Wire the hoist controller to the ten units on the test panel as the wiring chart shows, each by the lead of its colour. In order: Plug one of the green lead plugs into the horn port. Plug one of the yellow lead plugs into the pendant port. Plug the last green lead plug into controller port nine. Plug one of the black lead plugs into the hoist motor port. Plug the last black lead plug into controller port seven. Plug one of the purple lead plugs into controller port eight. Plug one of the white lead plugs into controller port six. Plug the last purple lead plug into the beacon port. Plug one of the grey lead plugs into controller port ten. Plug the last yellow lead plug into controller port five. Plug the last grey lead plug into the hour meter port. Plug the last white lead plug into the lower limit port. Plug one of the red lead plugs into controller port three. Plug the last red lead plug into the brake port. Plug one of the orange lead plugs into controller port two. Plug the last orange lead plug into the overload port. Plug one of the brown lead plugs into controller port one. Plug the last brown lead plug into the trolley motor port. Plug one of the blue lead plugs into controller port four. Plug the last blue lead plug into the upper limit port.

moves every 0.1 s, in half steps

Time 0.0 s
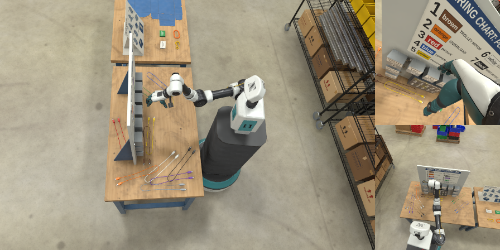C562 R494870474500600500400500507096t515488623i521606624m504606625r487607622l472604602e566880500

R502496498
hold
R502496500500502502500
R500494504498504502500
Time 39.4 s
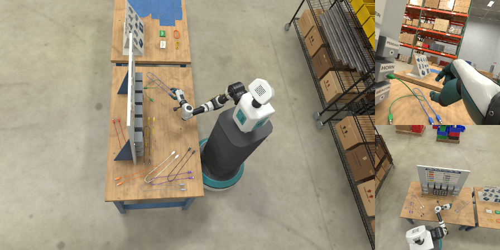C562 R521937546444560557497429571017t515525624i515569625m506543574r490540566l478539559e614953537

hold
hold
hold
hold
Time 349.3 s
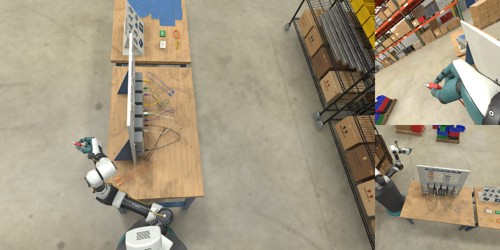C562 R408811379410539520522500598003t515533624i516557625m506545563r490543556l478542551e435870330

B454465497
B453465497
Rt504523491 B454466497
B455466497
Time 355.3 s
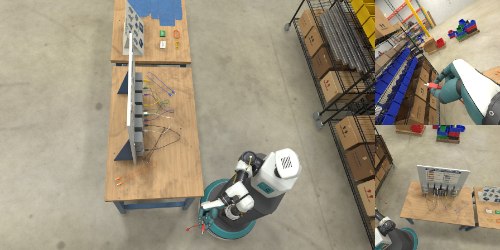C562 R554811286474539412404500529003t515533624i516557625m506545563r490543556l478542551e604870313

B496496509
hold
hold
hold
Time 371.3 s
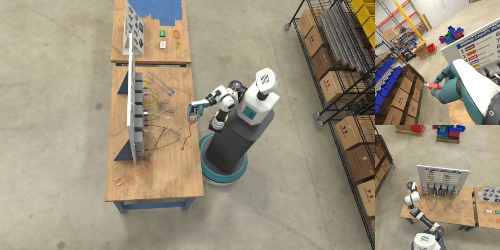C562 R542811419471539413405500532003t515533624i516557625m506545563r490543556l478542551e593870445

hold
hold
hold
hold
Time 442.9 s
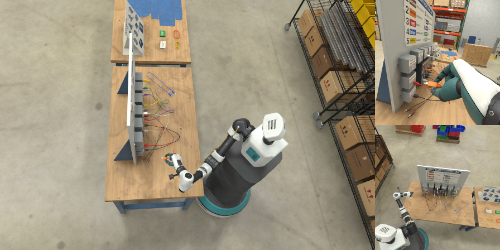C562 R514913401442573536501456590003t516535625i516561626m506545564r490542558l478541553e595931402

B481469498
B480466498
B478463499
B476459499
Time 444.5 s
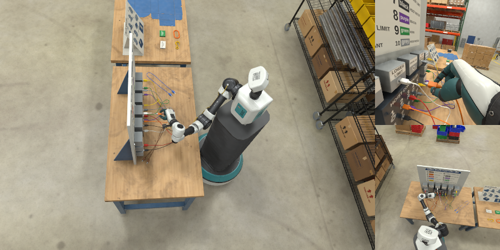C562 R501913485443573538503456590003t516535625i516561626m506545564r490542558l478541553e583931482

B482470499
B484474499
B487478499
B489482499
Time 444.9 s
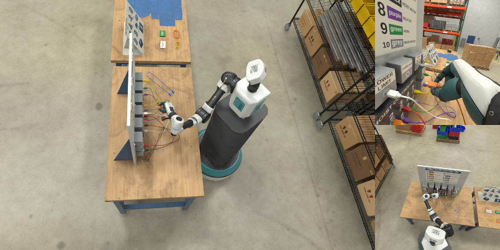C562 R500913498443573538503456590003t516535625i516561626m506545564r490542558l478541553e581931495

Rt500506498m500500501 B492486499
B494490500
B497494500
hold
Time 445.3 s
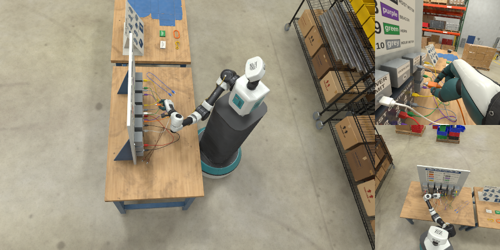C562 R499913502443573538503456590003t516535624i516561626m506545565r490542558l478541553e580931501

hold
hold
hold
hold
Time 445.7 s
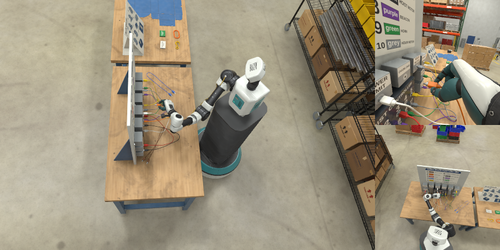C562 R499913502443573538503456590003t516535624i516561626m506545565r490542558l478541553e580931501

hold
hold
hold
hold
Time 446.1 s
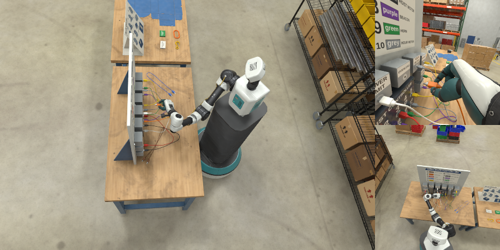C562 R499913502443573538503456590003t516535624i516561626m506545565r490542558l478541553e580931501

hold
hold
R503508524503490508500
R501520548509480517500
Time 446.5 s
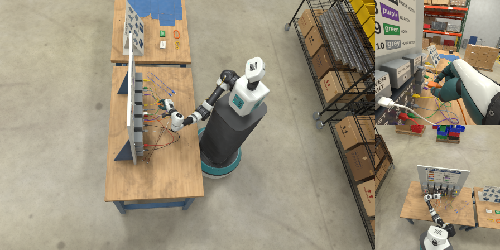C562 R499915505439571536500455589003t516535624i516561626m506545565r490542558l478541553e581933503

R490526556509476519500t499507498i501492497
R471522549509478517500t499506498
R451518527506486511500i501493498
R439512509t501507498
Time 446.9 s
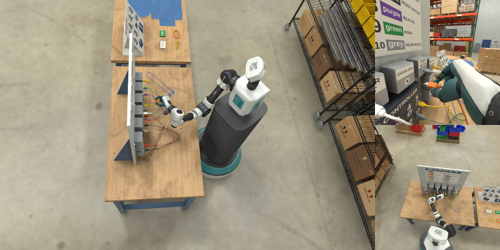C562 R490919513428562531494450586004t515534624i516560625m506545565r490542558l478541553e584942515

R437506499t501509498i501493498
R445502498t501510497i501491497m500500499r500501499l500500499
R469498498t501511497i502489497m500500498r500501498
Rt501509497i502491497l500501499
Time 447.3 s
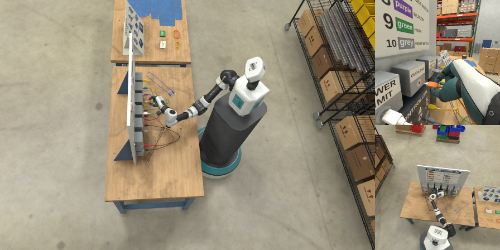C562 R481920513428562531494450586003t515535624i516560625m506545564r490543557l478541552e577938516

Rt501508498i501492498
R504496499t501506498i501494498
R502498500m500500501r500500501l501500501
Rl501499501
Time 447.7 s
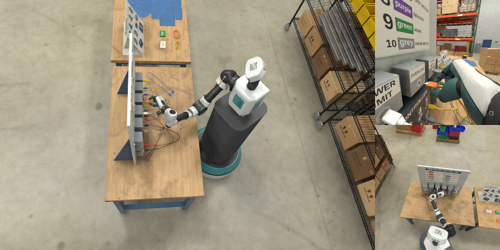C562 R481920513428562531494450586003t515534624i516560625m506545564r490543557l478542552e577938516

Ri500494498r500499501
R502496500500502500500
R498496498500506498500
R492496497499508496500
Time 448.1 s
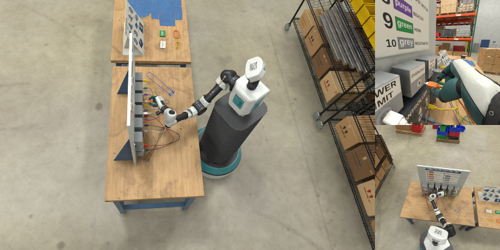C562 R480921513430563533496450587003t516534624i516560625m506545564r490542558l479541552e576937516

R489496496499510496500
R490496497499510496500
R493496497
R496496499
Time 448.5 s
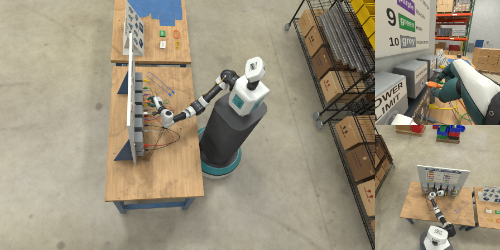C562 R478921513433565536499450587003t516534624i516560625m506545564r490542558l479541552e572933513

R496496499
R496496499
R496496499t501507498i501493498m500500501
R496496499
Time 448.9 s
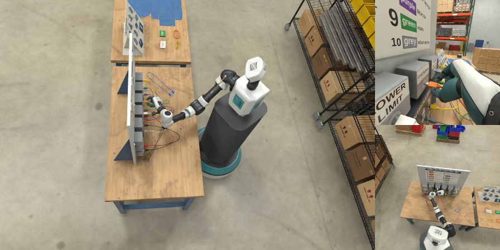C562 R476921512433565536499450587003t515534624i516560625m506545565r490542558l479541552e571932513

Rt501508498i501492497
R498498500t502509498i501491497m500500499r500501499
Rt503511497i502489496l500501499
Rt503512496i502488496
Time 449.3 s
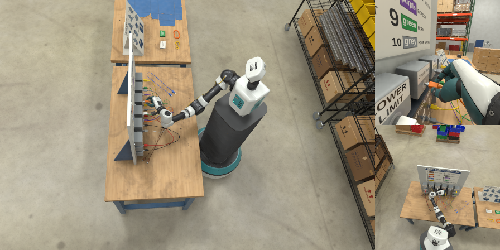C562 R476921512433565536499450587003t514535624i516560625m506545564r490543557l478541552e571932513

Rt503513496i502487496m500500499r500500499
Rt504521492i503480492
R500496498t506531486i506470485
R499496496t506534483i507467482
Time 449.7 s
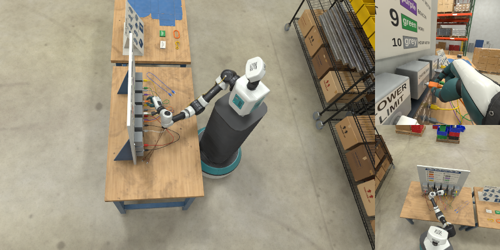C562 R476921512433565536499450587002t514536624i516559625m507545563r490543556l478542551e571932513

R495498495
R491500493
R487500494t507533484
R485500494
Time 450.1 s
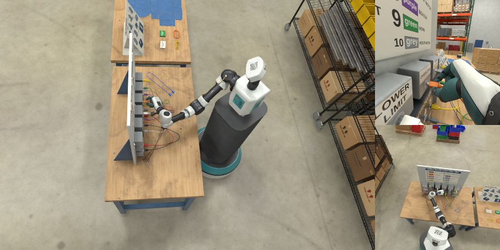C562 R475920512433565537500450587001t514537624i516560625m507545563r490543556l478542551e570931512

R483502492
R481504493
R481504493
R485502492t506533483
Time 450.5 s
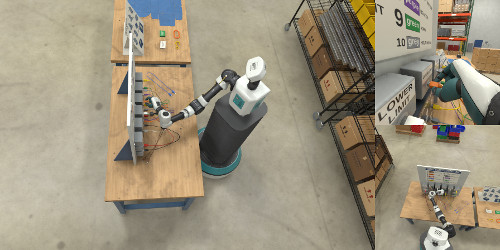C562 R474921511433564537500450587000t513537623i516560625m507545563r490543556l478542551e569929512

hold
hold
R495502495
R502500498
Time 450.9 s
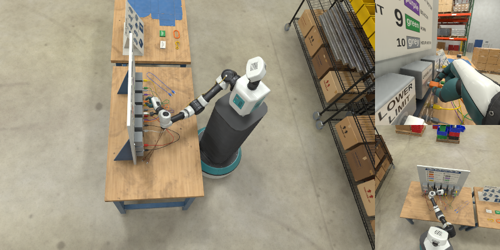C562 R474921511433564537500451587000t513538623i516561625m507545563r490543556l478542551e569929512

R508498501
R510496501
R510496501
Rt503528487i505471487m500501499r500501499l500500499
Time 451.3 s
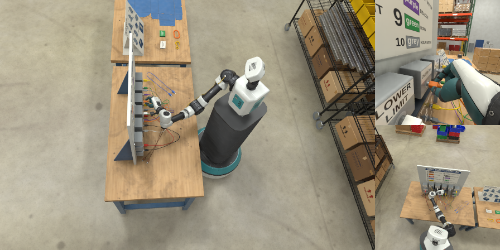C562 R474921512433565536499450587000t515537624i516560625m507545563r490543556l478542551e570931513

Rt502527488i505472488
Rt503530485i506469485
Rt501519492i502480492
Rt500504499i501497499
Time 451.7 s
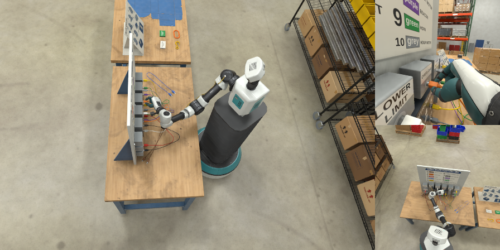C562 R474921512433565536499451587002t515537624i515560625m507546562r490544556l478542550e570931513

Rt500499500i501502500
Rt500497500i501504500
Rt500491500i500507500m500500502r500499502l500500501
Rt500489500i499508500m500499506r500499503l501498505
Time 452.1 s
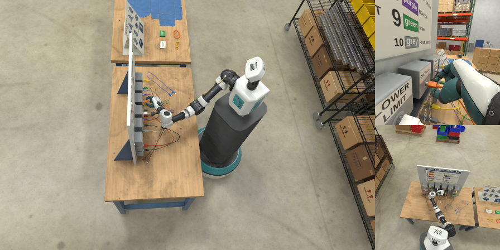C562 R475921512433565536499450587011t515530624i516567626m507545563r490543557l478542551e570932513

Rt500493500i499503500r500498506l500499504
Rm500500506r500499503l501498506
Rm500500505r500497504
Rm500499504r500498504l501499504
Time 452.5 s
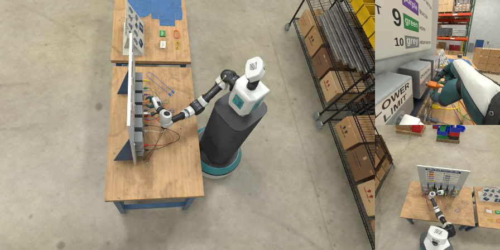C562 R475921512433565536499451587017t515525624i515568626m507544571r490540562l479539558e570931513

Rm500499504
Rm500500502
Rr500501502
R512492498
R531482491
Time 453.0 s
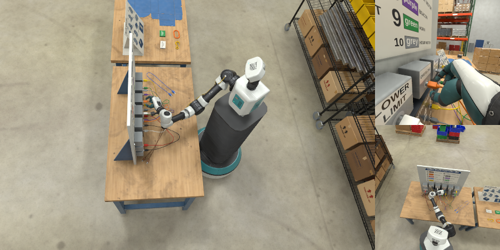C562 R475921512433565536499450587016t515525624i515568626m507544574r490540565l479539559e570932513

R549472489
R561472489
R564476493
R566480494
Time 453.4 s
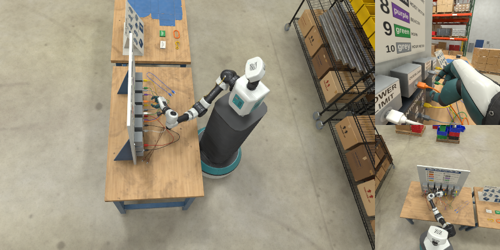C562 R487916510433565536499451587016t515525624i515568626m507544574r490540566l479539559e577935510

R568486494504502497500
R570502494506508489500
R568514494510512482500
R558520496512512482500
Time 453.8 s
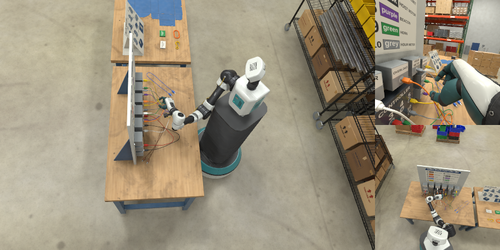C562 R499916509437567540499448586016t515525624i515568626m507544574r490540566l479539559e585939507

R544518496510510484500
R524510498507506491500
hold
hold
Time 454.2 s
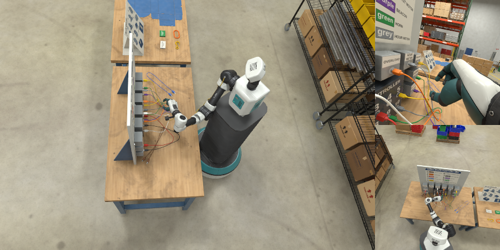C562 R506919508446570547498443582016t515525624i515568626m507544574r490540566l479539559e588940506

hold
B501501501
B505506505
R504496497 B512513512
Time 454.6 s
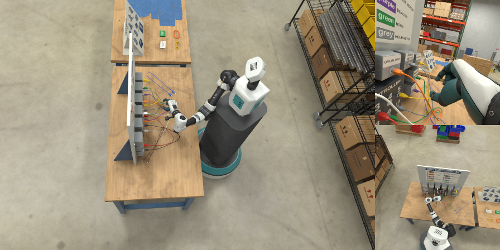C562 R506919508446570547498443582016t515525624i515568626m507544574r490540566l479539559e588940505

B520521519
B528529527
B533536532
B538541537
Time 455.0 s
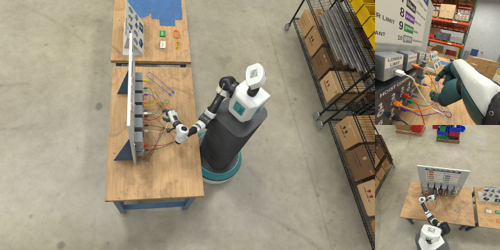C562 R506919480442570542492443582016t515525624i515568626m507544574r490540566l479539559e588939484

B542546541
B544549544
B545550546
B546551547
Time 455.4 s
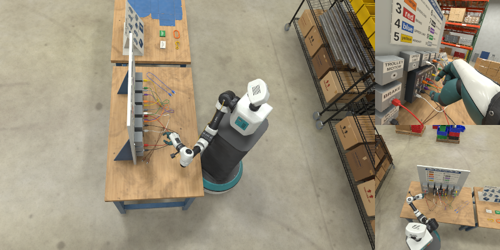C562 R510919440438570536483443581016t515525624i515568626m507544574r490540566l479539559e591939449

B545550545
B542547542
B539543539
B535539535
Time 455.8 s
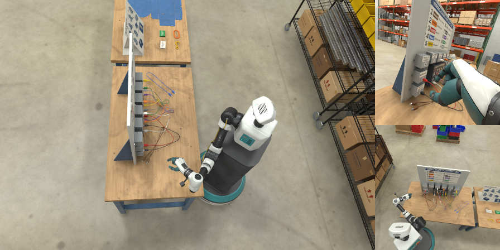C562 R521919389433570527472443577016t515525624i515568626m507544574r490540566l479539559e599940415

B529532529
B523525523
B517517516
B509509509
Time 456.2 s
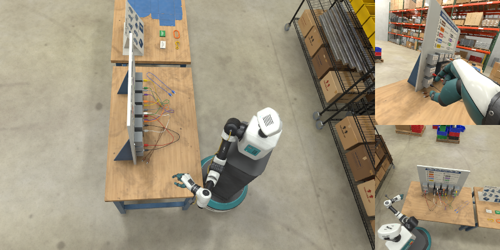C562 R529919365432569522466443575016t515525624i515568626m507544574r490540566l479539559e605940396

hold
hold
hold
hold
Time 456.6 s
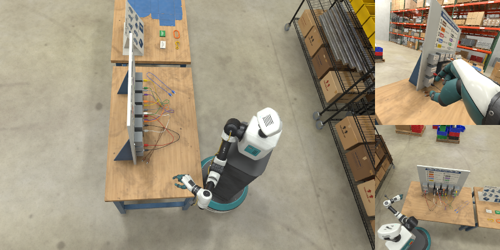C562 R529919365432570521466444575016t515525624i515568626m507544574r490540566l479539559e605940395

hold
hold
hold
hold
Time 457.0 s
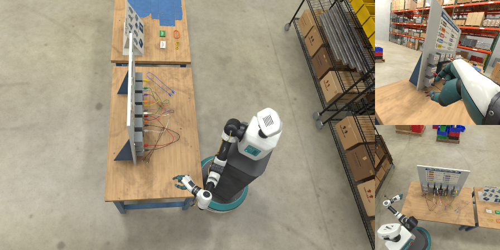C562 R530919364432570522466443575016t515525624i515568626m507544574r490540566l479539559e605940395

E498500
E482499
E456498
E432497
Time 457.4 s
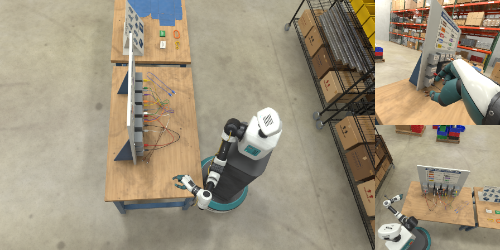C562 R530919364432570522466443575016t515525624i515568626m507544574r490540566l479539559e605940395

E427497
E445498
hold
hold
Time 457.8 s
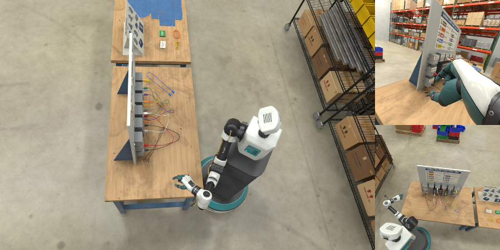C562 R530919364432570522466443575016t515525624i515568626m507544574r490540566l479539559e605940395

hold
hold
hold
hold
R483512515507500489500
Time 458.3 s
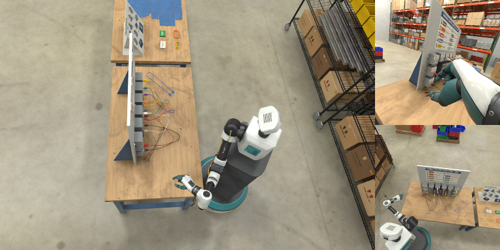C562 R529919364432570522465443575016t515525624i515568626m507544574r490540566l479539559e605940395

R462530531514498475500
R445546544520496465500
R437552552521496460500
R434556557523494458500
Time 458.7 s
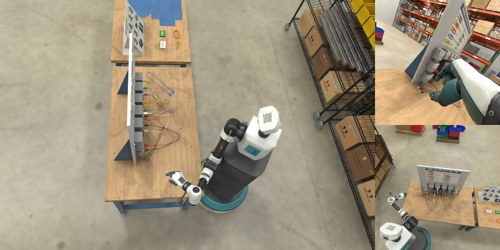C562 R517930374451581531449444565016t515525624i515568626m507544574r490540566l479539559e595941401

R434558561523494456500
R432558565523492452500
R434556567521490452500
R434556569521490452500
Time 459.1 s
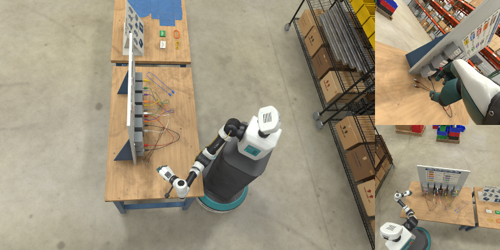C562 R504944388478588543428456553016t515525624i515568626m507544574r490540566l479539559e581940411

R437556570519488455500
R439554572517488455500
R441554576515486455500
R441550578513486455500
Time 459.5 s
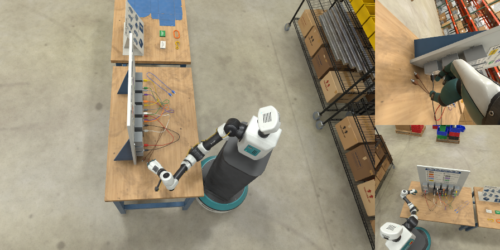C562 R491956404503585553412478541016t515525624i515568626m507544574r490540566l479539559e570937422

R443548578511486457500
R453544569506486466500
R462546559504486472500
R480548535501492484500
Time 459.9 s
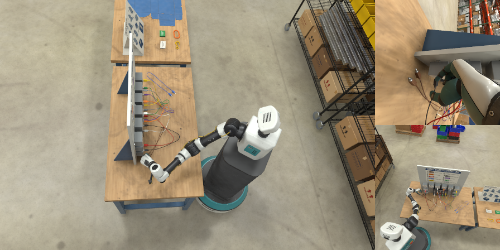C562 R482967418519579559405499532016t515525624i515568626m507544574r490540566l479539559e562933429

R495546514500496494500
R502530504
hold
R502496500
hold
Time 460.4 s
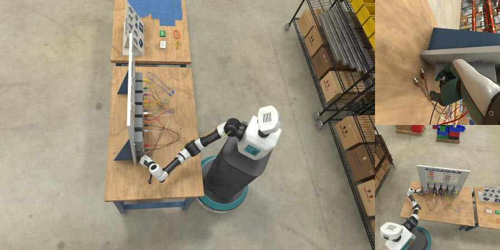C562 R482973419519579558405500531016t515525624i515568626m507544574r490540566l479539559e562933429

R502498502
R504506502
R504518504500502500500
R504526506
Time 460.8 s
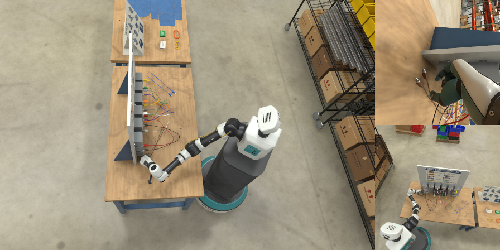C562 R482976419520579558405500532016t515525624i515568626m507544574r490540566l479539559e562933429

R504530506500502502500
R504532506
R504532506
R502528504
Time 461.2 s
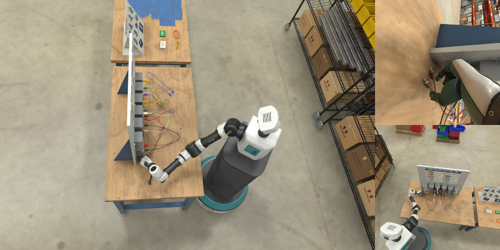C562 R482983420520579558406500533016t515525624i515568626m507544574r490540566l479539559e564934428

R502524504
R502518504
R502514504
R504506502
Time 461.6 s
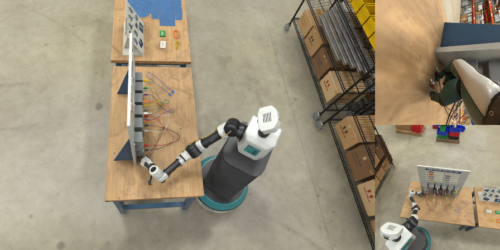C562 R482988421520579558406500533016t515525624i515568626m507544574r490540566l479539559e564934426

hold
hold
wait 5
Rt500504501i500495500
hold
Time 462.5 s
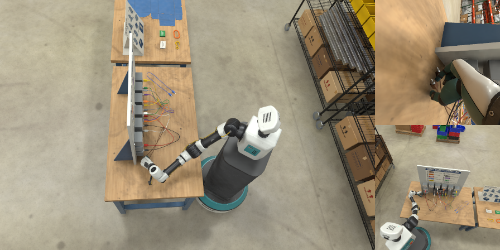C562 R482988421520579558405500533013t515527625i515566626m507544574r490540566l479539559e564934426

Rt500505500i500494500
Rt500506500i500494500
Rt500506500i500494500
Rt500505500i501494500
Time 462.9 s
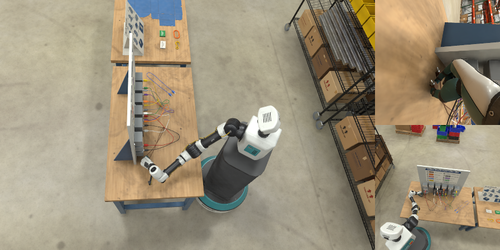C562 R482988421520579558405500533005t515532625i515560626m507544574r490540566l479539559e564934426

Rt500503499i501496499
Rt501508497i502492497m500499499r500500498l500500499
Rt501513496i502487495m500500497r500500497l500500497
Rt501515495i502486495l501500497
